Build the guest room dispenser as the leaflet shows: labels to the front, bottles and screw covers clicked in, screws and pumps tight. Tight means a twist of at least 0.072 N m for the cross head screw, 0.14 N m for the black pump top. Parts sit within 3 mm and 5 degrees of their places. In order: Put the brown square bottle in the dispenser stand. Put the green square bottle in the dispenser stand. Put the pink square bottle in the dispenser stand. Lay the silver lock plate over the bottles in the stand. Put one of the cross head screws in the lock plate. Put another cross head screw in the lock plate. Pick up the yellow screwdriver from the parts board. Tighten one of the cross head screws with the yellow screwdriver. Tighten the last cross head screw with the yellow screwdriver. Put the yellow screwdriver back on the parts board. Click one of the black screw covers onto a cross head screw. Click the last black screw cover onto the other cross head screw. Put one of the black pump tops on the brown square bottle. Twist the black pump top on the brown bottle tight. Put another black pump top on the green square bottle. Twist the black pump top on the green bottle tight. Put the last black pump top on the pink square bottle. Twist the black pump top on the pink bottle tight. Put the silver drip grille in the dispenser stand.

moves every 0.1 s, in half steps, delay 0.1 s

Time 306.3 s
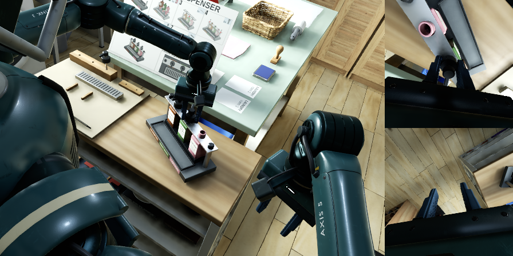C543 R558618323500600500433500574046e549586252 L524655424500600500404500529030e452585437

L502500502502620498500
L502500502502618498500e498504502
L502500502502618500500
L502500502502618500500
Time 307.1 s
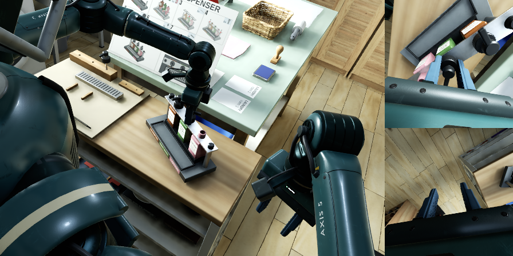C543 R558618323500600500433500574046e549586252 L524656424500600499541501591030e451588438

L502500502502620500500
L502500502502618500500
L502500502502618498500
L502500502502620498500e500500500
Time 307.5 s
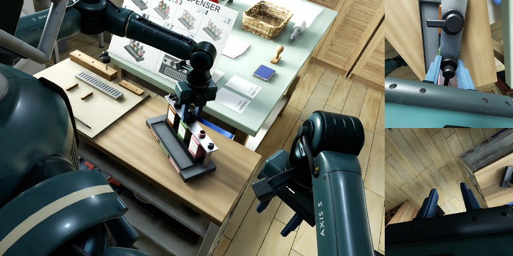C543 R558618323500600500433500574046e549587252 L524656424499600499596501529030e452589438

L502500502502620498500
L502500502502620498500
L502500502502620498500e502500500
L502500502502620498500
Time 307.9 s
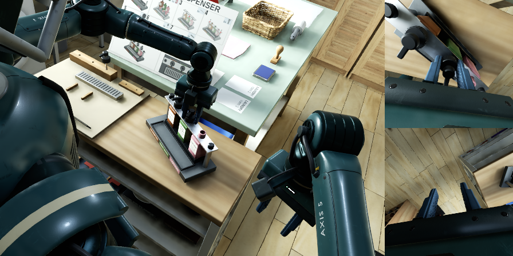C543 R558618323500600500433500574046e549586252 L525656424499600499585501447030e452590438

L502500502502612498500
L500500500500572500500
L498500500500530500500
hold
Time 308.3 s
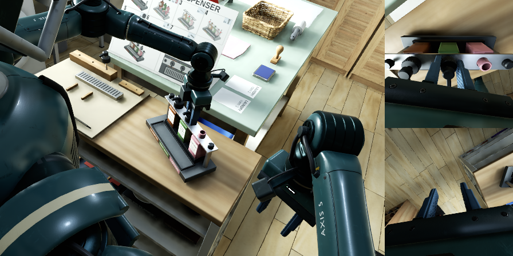C543 R558618323500600500433500574046e549586252 L525656424499600500527500404030e452591437

hold
L498500500500502500512
hold
hold
